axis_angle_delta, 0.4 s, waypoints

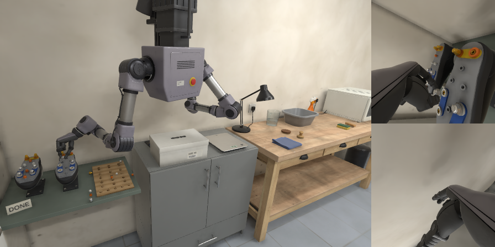R 237 -423 567, 2 -73 68, 82 40 41, 96, tips 15 -12 123, 26 105 124, 5 106 125, -16 106 122, -40 102 103. L 354 496 221, -29 40 -87, -68 -73 -10, 3, tips 14 -34 124, 22 -59 125, 5 -45 62, -12 -43 56, -28 -40 51. Base. Camera -842 777 813, 65 -68 -34, -71 -70 3

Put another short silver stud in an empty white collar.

right position: 0.0 -0.1 0.0; rotation: 0.26 -0.41 -0.88 0.1
left position: 0.0 2.2 -1.3; rotation: 0.35 -0.07 0.94 5.0; gripper: 0.0; thumb: 0.2 -1.0 -0.3; index: -0.1 1.0 -0.3; middle: 0.0 0.0 0.0; ring: 0.0 0.0 0.0; little: 0.0 0.0 0.0
base: 0.0 0.0 0.0
